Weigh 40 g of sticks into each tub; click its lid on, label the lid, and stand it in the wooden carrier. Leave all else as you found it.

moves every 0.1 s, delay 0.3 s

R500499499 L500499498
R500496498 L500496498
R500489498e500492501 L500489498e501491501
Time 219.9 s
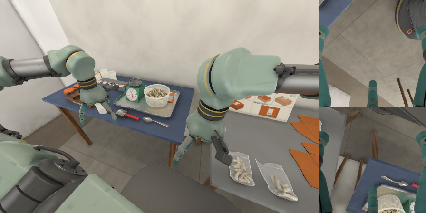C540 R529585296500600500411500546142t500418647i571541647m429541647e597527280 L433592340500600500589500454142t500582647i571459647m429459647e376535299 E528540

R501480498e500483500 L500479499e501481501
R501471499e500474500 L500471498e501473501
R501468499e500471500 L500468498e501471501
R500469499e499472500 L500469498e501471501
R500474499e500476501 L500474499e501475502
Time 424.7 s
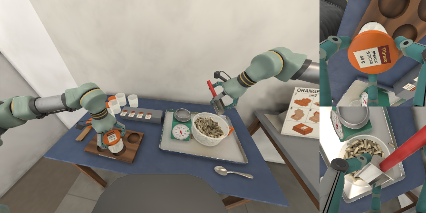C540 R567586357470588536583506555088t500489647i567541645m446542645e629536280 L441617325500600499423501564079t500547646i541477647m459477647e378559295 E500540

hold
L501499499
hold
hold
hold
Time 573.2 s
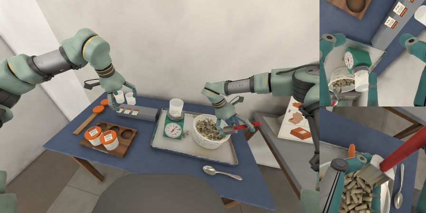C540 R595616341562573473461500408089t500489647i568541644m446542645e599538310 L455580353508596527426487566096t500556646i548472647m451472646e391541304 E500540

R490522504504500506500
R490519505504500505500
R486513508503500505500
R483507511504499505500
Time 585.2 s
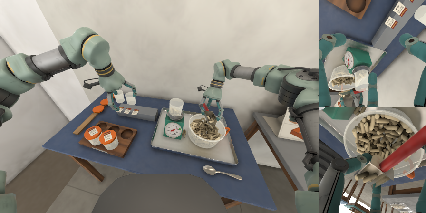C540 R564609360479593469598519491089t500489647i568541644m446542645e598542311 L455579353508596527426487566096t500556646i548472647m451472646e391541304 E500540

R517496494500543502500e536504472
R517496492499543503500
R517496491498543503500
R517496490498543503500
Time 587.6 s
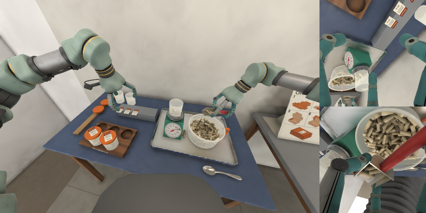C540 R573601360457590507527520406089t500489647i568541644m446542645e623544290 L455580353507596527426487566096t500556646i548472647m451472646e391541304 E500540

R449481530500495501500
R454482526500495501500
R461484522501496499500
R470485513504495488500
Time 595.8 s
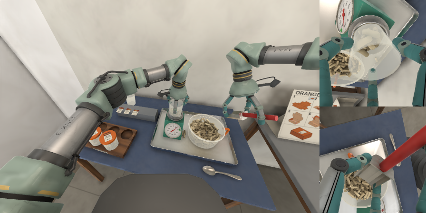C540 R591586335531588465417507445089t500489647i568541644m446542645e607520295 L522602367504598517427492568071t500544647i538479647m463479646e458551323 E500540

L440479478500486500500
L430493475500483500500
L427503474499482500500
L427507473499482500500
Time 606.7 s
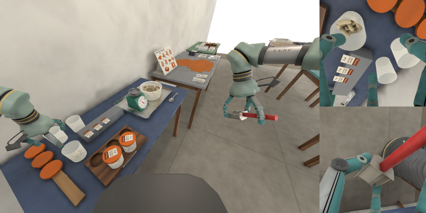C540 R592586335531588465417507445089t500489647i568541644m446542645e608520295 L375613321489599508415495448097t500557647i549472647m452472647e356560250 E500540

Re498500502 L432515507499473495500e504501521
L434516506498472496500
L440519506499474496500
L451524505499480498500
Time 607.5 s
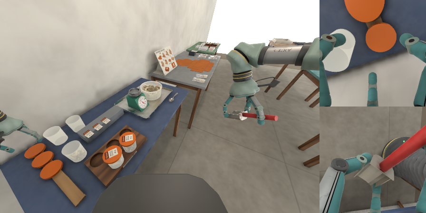C540 R592586335531588465417507445089t500489647i568541644m446542645e608520295 L330626325500600500461500408097t500557647i549472647m452472647e358563260 E500540

L501505499
L502499499500500500500
hold
hold
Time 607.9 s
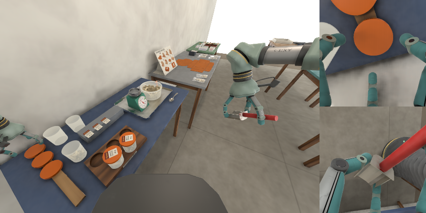C540 R592586335531588465417507445089t500489647i568541644m446542645e609520295 L325635325500600500466500406097t500557647i549472647m452472647e360567264 E500540

L503509497
L504520495
L504528495500501500500
L503526496
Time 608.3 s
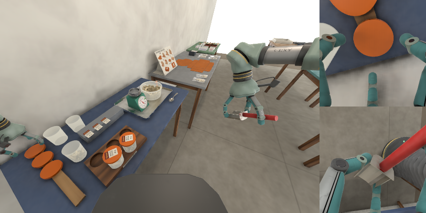C540 R592586335531588465417507445089t500489647i568541644m446542645e608520295 L325636326500600500466500406097t500557647i549472647m452472647e360567264 E500540

L502517498
hold
hold
hold
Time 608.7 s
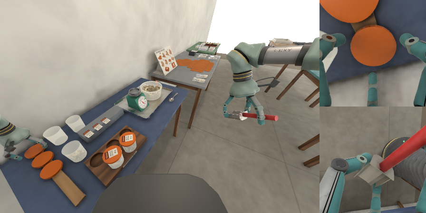C540 R592586335531588465417507445089t500489647i568541644m446542645e608520295 L326644325500600500466500406097t500557647i549472647m452472647e360570264 E500540

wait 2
Lt500491500i493504500m507504500
Lt500488500i490506500m510506500
Lm510506500
Lt500490500i491506500m509506500
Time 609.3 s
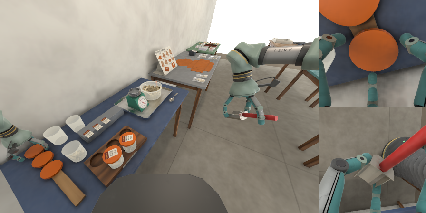C540 R592586335531588465417507445089t500489647i568541644m446542645e608520295 L326646324500600500466500406097t500557647i549472647m452472647e360571264 E500540

Lt500496499i493505499m507504499
Lt500488498i484510497m516509497
L501499499t500483496i477514494m523513494
Li477513494
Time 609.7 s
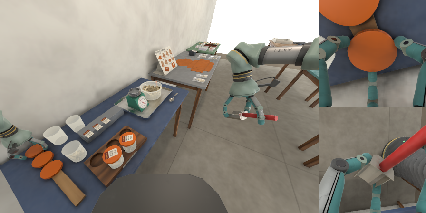C540 R592586335531588465417507445089t500489647i568541644m446542645e608520295 L326646324500600500466500406080t500547647i542475647m459476647e360571264 E500540

L501490499
L501475499m521512495
L501456499
L502440498
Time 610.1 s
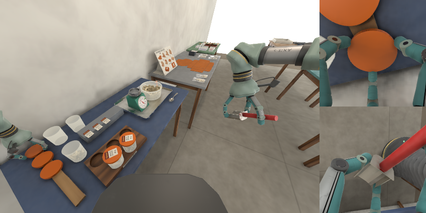C540 R592586335531588465417507445089t500489647i568541644m446542645e608520295 L326646325500600500466500406078t500547646i541476647m460477646e360571264 E500540

L510434497500502500500
L521437497500506500500
L538451496500513500500
L553470495500522500500
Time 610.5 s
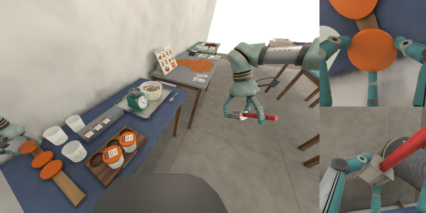C540 R592586335531588465417507445089t500489647i568541644m446542645e609520295 L326632324500600500466500406078t500547646i541476647m460477646e359566262 E500540

L564486493500528500500
L570497493500531500500
L573502492500531500500
L574504492499530500500
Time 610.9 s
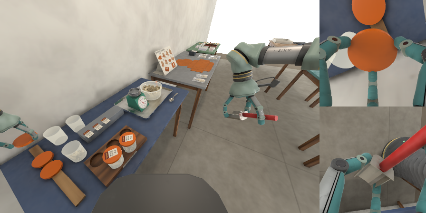C540 R592586335531588465417507445089t500489647i568541644m446542645e608520295 L339617324500600500450500413078t500547646i541476647m460477646e357561256 E500540

L574504493499530499500
L574504493499530499500
L569504493500528499500
Re498501502 L561503494500525499500e504499518
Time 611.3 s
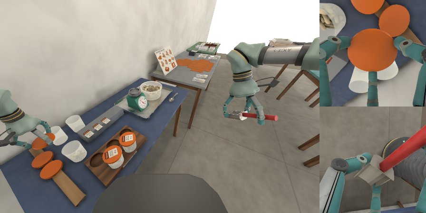C540 R592586335531588465417507445089t500489647i568541644m446542645e608520295 L363617321499600500423499437078t500547646i541476647m460477646e356561251 E500540

L544501495500518499500
L525499497500511499500
L510499498500504500500
hold
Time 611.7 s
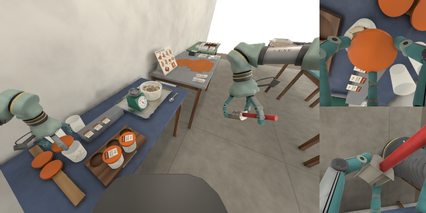C540 R592586335531588465417507445089t500489647i568541644m446542645e608520295 L386619319500600500407500465078t500547646i541476647m460477646e357561254 E500540

hold
hold
Li479514495
L500500499
L499510499
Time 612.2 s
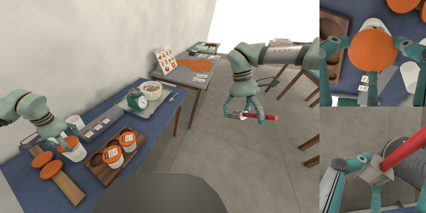C540 R592586335531588465417507445089t500489647i568541644m446542645e608520295 L390619319500600500404500470078t500547646i541476647m460477646e357561257 E500540

L498520498500500501500
L498523498
L499518499
L501512499
L501509499
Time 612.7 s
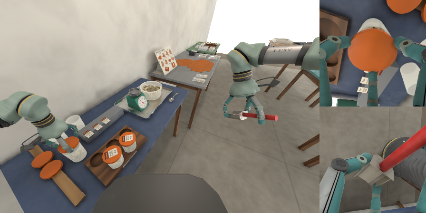C540 R592586335531588465417507445089t500489647i568541644m446542645e608520295 L389622319500600500405500470078t500547646i541477647m460477646e357562256 E500540

L501509499
L501509499
L501509499
hold
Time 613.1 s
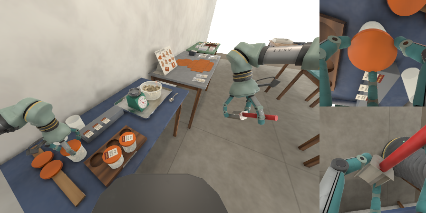C540 R592586335531588465417507445089t500489647i568541644m446542645e608520295 L389628319499600500405499470078t500547646i541477647m460477646e357563257 E500540

L500507498
hold
Li478511495
L500506498t500486498i483509497m516509497
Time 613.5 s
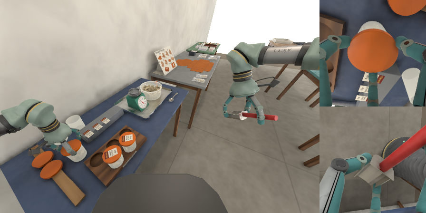C540 R592586335531588465417507445089t500489647i568541644m446542645e608520296 L389629320499600500405499470078t500548646i541478646m460478646e357563258 E500540

L500501498t500495500i494503500m506503500
L500497498t500501500i501500500m499500500
L500496498t500502500i502499500m498499500
L500495498t500503500i503499500m498498500
L500484498t500504500i503498500m497498500
L501472498t500505500i504497500m495496500
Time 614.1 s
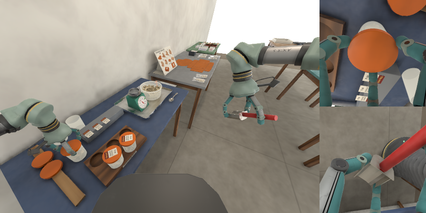C540 R592586335531588465417507445089t500489647i568541644m446542645e608520296 L389629319499600500404499470081t500549646i543477646m459477646e357563257 E500540

L501473499t500503500i503497500
Lt500501500
Li500499500
hold
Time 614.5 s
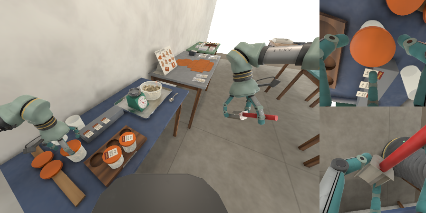C540 R592586335531588465417507445089t500489647i568541644m446542645e608520295 L389623319499600500405499470090t500554646i546475646m455475646e357562256 E500540

hold
hold
L506494506500502501500t500495500i496502500m504502500
L512492515500504504500t500488500i489506500m511506500
L522496529501511510500t500488500
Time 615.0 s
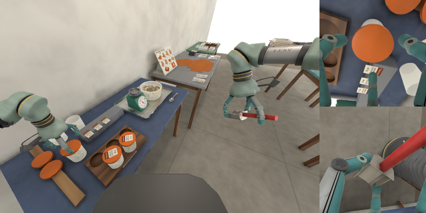C540 R592586335531588465417507445089t500489647i568541644m446542645e608520295 L389621319499600500405499470092t500554646i547473646m453473646e357562256 E500540

L529506539501518516500t500488500i489506500m511506500
L536514547501523520500t500489500i490506500m510506500
L539518552501524521500t500489500i490506500m510506500
L540519553502523521500t500497500i496502500m504502500
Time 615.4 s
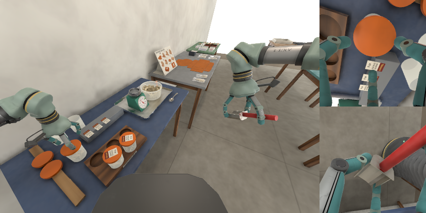C540 R592586335531588465417507445089t500489647i568541644m446542645e608520296 L392620324495600500403495475075t500545646i539477646m461477646e359561263 E500540

L540519553502523520500t500487497i483510495m516509495e552499567
L540519553502524520500t500497500i497502500m503502500e557495563
L539519552502523520500t500489497i487508495m513508496e562491559
Re498500502 L535517547502521518500t500503502i504498503m496498503e561491549
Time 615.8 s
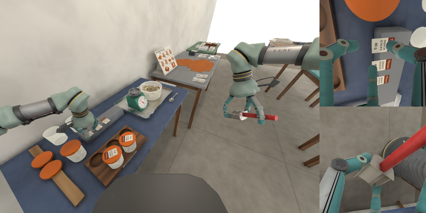C540 R592586335531588465417507445089t500489647i568541644m446542645e608520295 L402625338475597504403475498052t500534646i530483646m470483646e371562286 E500540

L529514539502517515500i504498502e555492539
L518509525501511509500
L508503511501506504500m497498501
L501499502
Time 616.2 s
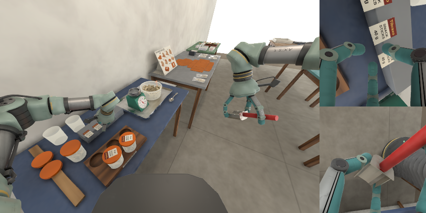C540 R592586335531588465417507445089t500489647i568541644m446542645e608520295 L416632359454587516417451525031t500525645i519489644m480489644e391560306 E500540

hold
hold
hold
hold
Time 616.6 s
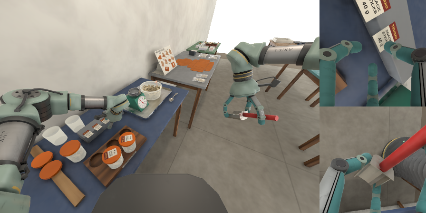C540 R592586335531588465417507445089t500489647i568541644m446542645e608519294 L420634366449583522424444533043t500530647i525486647m474485647e399558312 E500540

L499499499
hold
hold
L492503501500499500500
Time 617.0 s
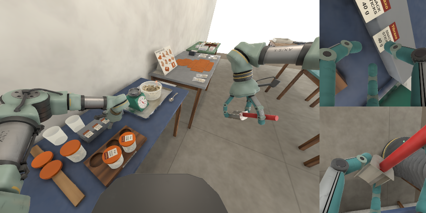C540 R592586335531588465417507445089t500489647i568541644m446542645e608519295 L420634366449583522424444533044t500530647i525486647m474485647e399558312 E500540

L484506503
L480507505
L482504505500499500500
L488501503
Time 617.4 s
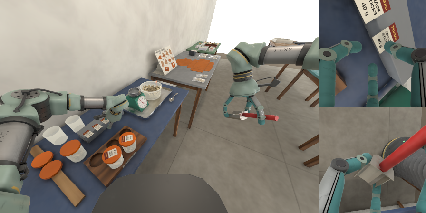C540 R592586335531588465417507445089t500489647i568541644m446542645e608519295 L419635366449583522424444532044t500530647i525486647m474485647e399558312 E500540

hold
hold
hold
Lt500495500i496502500m504502500
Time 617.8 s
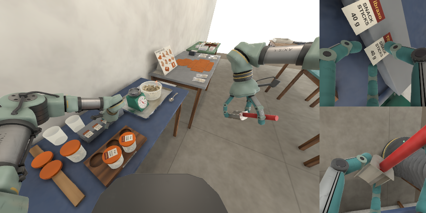C540 R592586335531588465417507445089t500489647i568541644m446542645e608519295 L414637368449583521423444532044t500530647i525486647m474485647e397560310 E500540

Lm505503500
Lt500494500i495502500
Lt500494500i495503500m505503500
Lt500495500i495503500m505503500
L500499499t500494500i495503500m505503500
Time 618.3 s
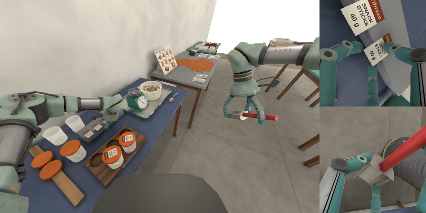C540 R592586335531588465417507445089t500489647i568541644m446542645e608519295 L413637368448583521423444531038t500527647i523487647m476486647e396560310 E500540

Lt500494500i495503500m505503500
Lt500494500i495503500m505503500
Lt500499500i495503500m505503500
Li495503500m505503500
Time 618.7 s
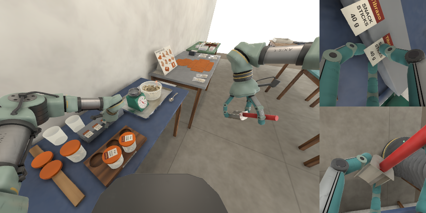C540 R592586335531588465417507445089t500489647i568541644m446542645e608519295 L413637368448583521423444531025t500520647i518490647m482489647e396560310 E500540

Lt500501499i495503499m505503499
Lt500493497i494504496m507504496
Lt500492497i494504496m506504496
Lm505503497
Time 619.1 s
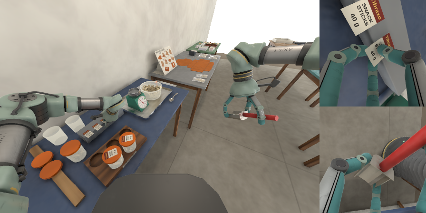C540 R592586335531588465417507445089t500489647i568541644m446542645e608519295 L413637368448583521423444531015t500518647i513493647m487493647e396560310 E500540

L500499498t500494498
L500496498
L500491498
L500484499
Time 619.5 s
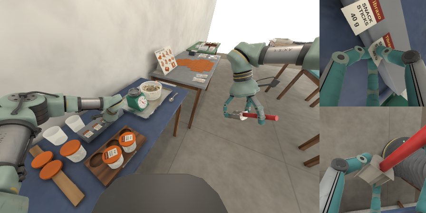C540 R592586335531588465417507445089t500489647i568541644m446542645e608519295 L413637368448583521423444531004t500514646i507497644m493496644e396560310 E500540

L500477499t500496499i496501499m504502498
L500468498t500496498i495502498m505502497
L498462493500499500500t500495498i494503497m506503497
L491461479500494501500t500494497i493504496m507504496
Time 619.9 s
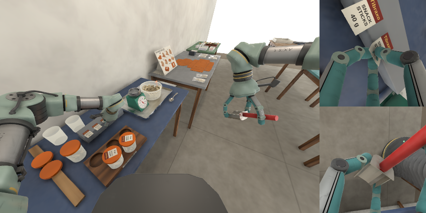C540 R592586335531588465417507445089t500489647i568541644m446542645e608519295 L413636368448583521423444532002t500512645i507497644m493497644e396559310 E500540

L482465462500487501500t500494497i492504495m508504495
L475475448500481501500t500493497i491505495m509505495
L471482441500478500500t500492496i490505494m510505494
L470488438500477501500i489506493m511506493
